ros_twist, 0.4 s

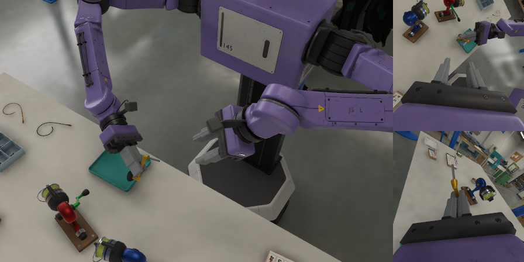R 579 -24 121, 35 89 -28, 75 -9 65, 6. L 517 123 257, 24 -60 -76, -71 -65 28, 40. Camera 886 377 863, -51 -37 -77, -59 81 0

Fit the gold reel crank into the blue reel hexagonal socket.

right_twist: {linear: {x: 0.028, y: 0.055, z: -0.022}, angular: {x: 0.14, y: 0.42, z: -0.54}}
right_gripper: {position: 0.000}
left_twist: {linear: {x: 0.000, y: 0.008, z: 0.002}, angular: {x: 0.00, y: 0.00, z: 0.00}}
left_gripper: {position: 0.040}
